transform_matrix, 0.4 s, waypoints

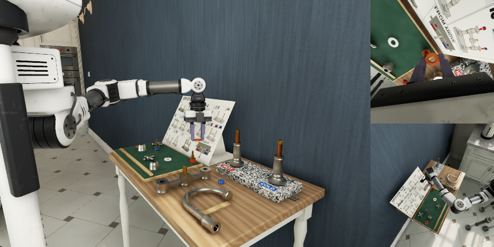R 779 -105 117, -1 0 -100, 71 -71 -1, 31. Base. Camera -14 -577 372, 81 55 -20, 56 -83 -1
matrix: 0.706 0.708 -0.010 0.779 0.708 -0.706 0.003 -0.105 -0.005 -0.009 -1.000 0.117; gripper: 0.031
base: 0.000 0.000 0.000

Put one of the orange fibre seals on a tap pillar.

matrix: 0.706 0.708 -0.009 0.782 0.709 -0.706 0.002 -0.237 -0.005 -0.008 -1.000 0.199; gripper: 0.000
